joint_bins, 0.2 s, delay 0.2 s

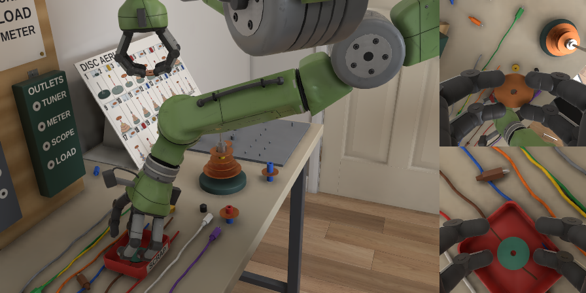R joints -39 21 34 18 38 -58 59, 507 236 29, 14 48 -86, 96 -28 0, 41, tips 18 -29 131, 18 29 130, -18 28 131, -18 -29 130. L joints -14 42 46 14 46 -128 115, 655 57 280, 0 0 -100, -56 -83 0, 18, tips 18 18 131, 18 -15 131, -18 -14 131, -18 15 130. Torso joints 811. Base. Camera -74 488 520, 69 -57 -44, -65 -76 -4

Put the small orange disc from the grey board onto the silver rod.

130 110 149 143 130 108 142 83 128 128 128 128 128 128 128 128 128 128 128 128 128 128 127 128 127 129 127 5 128 128 128 128 128 128 128 128 128 128 128 128 129 128 128 128
